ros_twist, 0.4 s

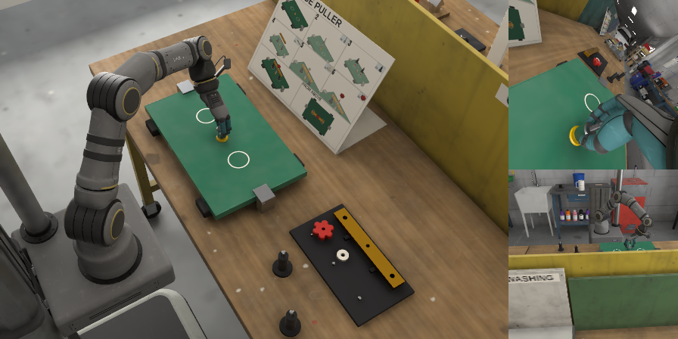R 452 169 79, 1 1 -100, -9 -100 -1, 18, tips 12 24 104, 18 54 105, 4 54 105. Base. Camera 30 -715 1176, 31 52 -79, 86 -51 0

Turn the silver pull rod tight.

twist: {linear: {x: 0.000, y: -0.001, z: -0.001}, angular: {x: 0.00, y: 0.00, z: -1.32}}
gripper: {position: 0.003}
thumb: {thumb_x: 0.000, thumb_y: 0.000, thumb_z: 0.000}
index: {index_x: 0.000, index_y: 0.000, index_z: 0.000}
middle: {middle_x: 0.000, middle_y: 0.000, middle_z: 0.000}
cmd_vel: {linear: {x: 0.000, y: 0.000}, angular: {z: 0.000}}
